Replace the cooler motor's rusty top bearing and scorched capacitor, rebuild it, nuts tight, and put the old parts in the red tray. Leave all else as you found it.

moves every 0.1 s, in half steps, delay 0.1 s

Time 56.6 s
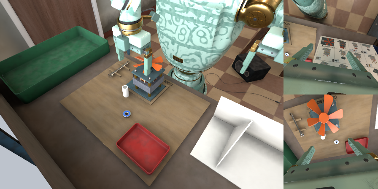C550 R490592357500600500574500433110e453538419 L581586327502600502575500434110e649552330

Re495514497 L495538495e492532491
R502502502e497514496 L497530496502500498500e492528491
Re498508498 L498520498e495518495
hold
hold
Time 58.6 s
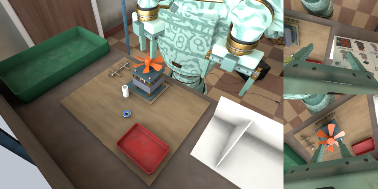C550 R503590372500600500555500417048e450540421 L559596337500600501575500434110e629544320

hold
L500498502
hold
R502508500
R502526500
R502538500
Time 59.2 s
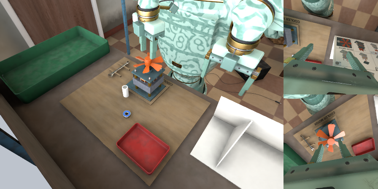C550 R503593372500600500555500417048e450541421 L559596337500600501575500434110e630544320

R500538500
R500526500
R500512502
R502502502
hold
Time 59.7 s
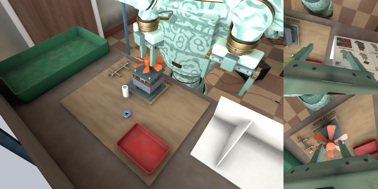C550 R503599372500600500555500417048e449544420 L559596337500600501575500434110e630544320

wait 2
R500500500500500500460
R500500500500500500460
R500498500500500500460
R500498502500500500490
R500498502500500500490
R500498502500500500490
hold
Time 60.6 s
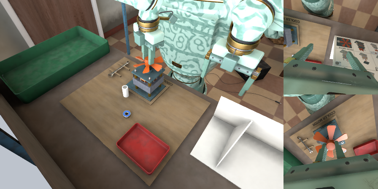C550 R503599372500600500555500417026e449545420 L559596337500600501575500434110e630544320

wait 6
R500496502
hold
hold
R500492502
R500488502
R500484502
R500480502
R500478502
R502474502
hold
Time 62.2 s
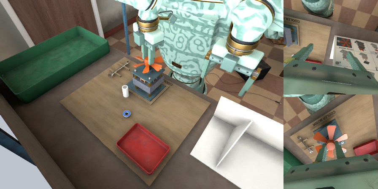C550 R503595372500600500555500417026e449543420 L559596337500600501575500434110e630544320

hold
hold
R500502502
hold
hold
R500502502
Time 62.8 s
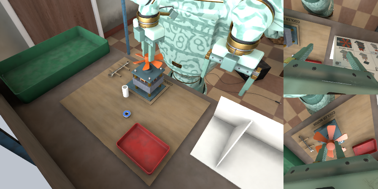C550 R503596372500600500555500417026e450542420 L559596337500600501575500434110e630544320

hold
hold
hold
R500480502
R496464501
R479460496
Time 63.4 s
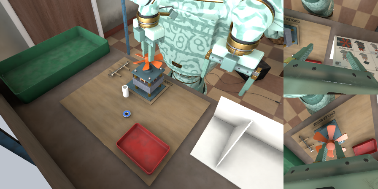C550 R503593372500600500555500417026e450540421 L559596337500600501575500434110e630544320

R459470489
R433480480
R414490475
R407516472
R408542474
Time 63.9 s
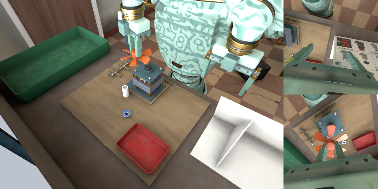C550 R487588367501600500555500417026e446539428 L559596337500600501575500434110e630544320

R410560474
R414568475
R416572475
R416572475
R416572475
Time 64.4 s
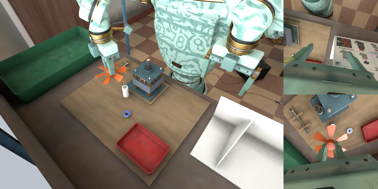C550 R464605361501600501555500417026e441549429 L559596337500600501575500434110e630544320

R418570474
R420570476
R425566477
R442562482
R461554487
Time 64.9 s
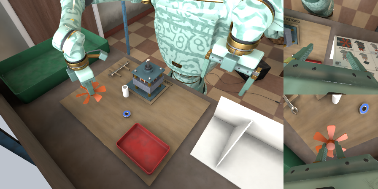C550 R442624354501600501555500417026e441560425 L559596337500600501575500434110e630544320

R481544495
R496536499
R502526500
R502516500
R502506500
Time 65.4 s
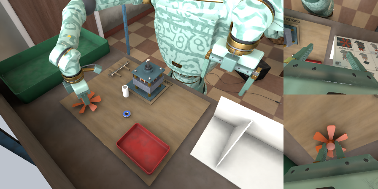C550 R438634353500600501555500417026e441565424 L559596337500600501575500434110e630544320

hold
hold
R502500500500500500522
hold
R500498502
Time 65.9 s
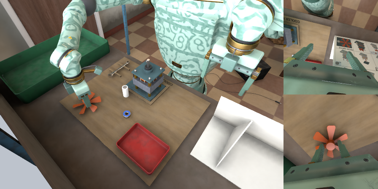C550 R439634353500600501555501417048e441566424 L559596337500600501575500434110e630544320

R500496502
hold
hold
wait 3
R502498500
hold
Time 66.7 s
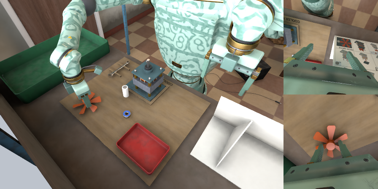C550 R439634353500600500555500417048e441565424 L559596337500600501575500434110e630544320

hold
hold
R500478502 L484498511500500500460
R501458504500502500500 L462498525500500500460
R505450517500516500500e490480520 L438496540500500500460
R510456533500534500500e481482538 L422496551500500500472
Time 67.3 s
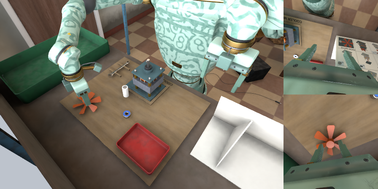C550 R439628354500600500554500416048e440562426 L554596340500600501575500434069e620539319

R516460554500558498500 L411496559
R522462573500578498500 L408496562500500502500
R528462584500590500500 L406496564
R531462590500596500500 L404496565
R531460592500598498500 L404496565
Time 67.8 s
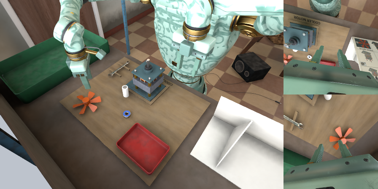C550 R445617373499600499483499401048e432558444 L528595357501600500575499434046e589527321

R530460594502598498500 L406496564
R529460592502598498500 L413496559
R531458592502598498500 L420496553
R531460592502598498500 L439496542
R531460592502598498500 L458498528
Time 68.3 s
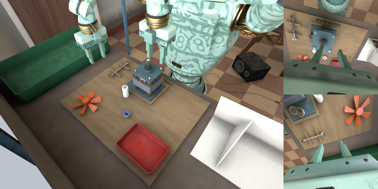C550 R452607395500600499417499445048e429557466 L507594371501600500575499434046e564524332

R531460590502598498500 L480498514
R530462588502594498500
R527466578502584500500
R522472565502570500500
R517480546502550498500
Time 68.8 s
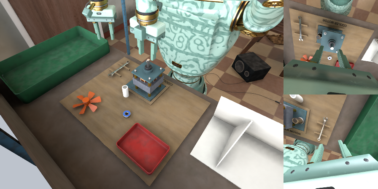C550 R460597419499600499405500530048e431557483 L503594373500600500575500434046e562524333

R512486530502532498500
R507492515502516500500
R503498506502506500500
hold
hold
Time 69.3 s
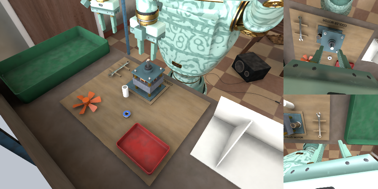C550 R461595423500600500411500545048e431557486 L503594373500600500575500434046e562524333

L502516498
L506532497
L506544497
L504548497
L502544500
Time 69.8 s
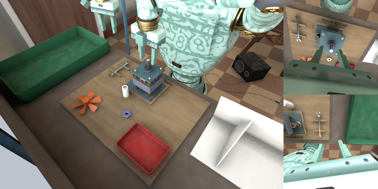C550 R461595423500600500411500545048e431557486 L504602372500600500575500434046e560528331

L500534500
L500518500
hold
hold
hold
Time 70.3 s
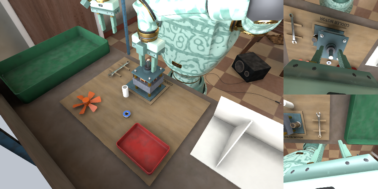C550 R461595423500600500410500545048e431557486 L504608372500600500575500434046e559531330

hold
L502498502
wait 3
L500498500500498500460
L500498500500498500460
L500500502500500500460
